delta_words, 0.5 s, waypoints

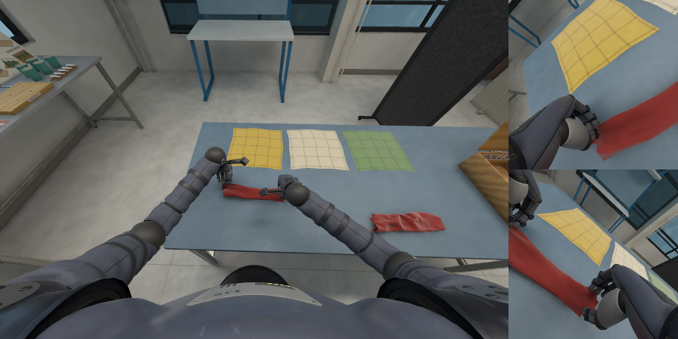R 117 651 349, 0 100 4, 1 -4 100, 31, tips 15 24 124, 21 70 125, 4 70 125, -13 71 122, -27 72 110. L -120 677 405, 0 93 -37, -2 -38 -93, 0, tips 15 -43 122, 21 -57 125, 4 -56 125, -12 -52 122, -28 -54 109. Base. Head 0 54. Camera 716, 0 81 58, 100 0 0

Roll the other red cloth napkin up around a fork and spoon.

R right 2 down 6 near 2 tipaway 1 close 1t500500500i500499500m500499500r500499500l500499500 L up 1t501496499i500505498m500500499r500500500l500500500 B500500500 E496499
